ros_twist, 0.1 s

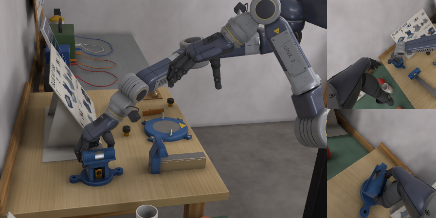R 747 -224 61, 0 0 -100, 99 -16 0, 52, tips 15 17 124, 22 85 129, 6 81 125, -10 40 63, -21 39 57. L 563 -24 345, 4 -15 -99, -87 48 -11, 96, tips 15 12 123, 21 -106 124, 4 -106 125, -13 -107 122, -28 -104 102. Base. Camera 1104 719 692, -47 -77 -42, -86 51 4

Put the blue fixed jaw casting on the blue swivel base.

right_twist: {linear: {x: 0.000, y: 0.000, z: 0.000}, angular: {x: 0.00, y: 0.00, z: 0.00}}
right_gripper: {position: 0.036}
right_thumb: {thumb_x: 0.000, thumb_y: 0.000, thumb_z: 0.000}
right_index: {index_x: 0.001, index_y: -0.014, index_z: -0.007}
right_middle: {middle_x: -0.002, middle_y: -0.010, middle_z: -0.009}
right_ring: {ring_x: 0.000, ring_y: 0.000, ring_z: 0.000}
right_little: {little_x: -0.002, little_y: 0.001, little_z: -0.011}
left_twist: {linear: {x: 0.000, y: 0.000, z: 0.000}, angular: {x: 0.00, y: 0.00, z: 0.00}}
left_gripper: {position: 0.096}
left_thumb: {thumb_x: 0.000, thumb_y: 0.000, thumb_z: 0.000}
left_index: {index_x: 0.000, index_y: 0.000, index_z: 0.000}
left_middle: {middle_x: 0.000, middle_y: 0.000, middle_z: 0.000}
left_ring: {ring_x: 0.000, ring_y: 0.000, ring_z: 0.000}
left_little: {little_x: 0.000, little_y: 0.000, little_z: 0.000}
cmd_vel: {linear: {x: 0.000, y: 0.000}, angular: {z: 0.00}}
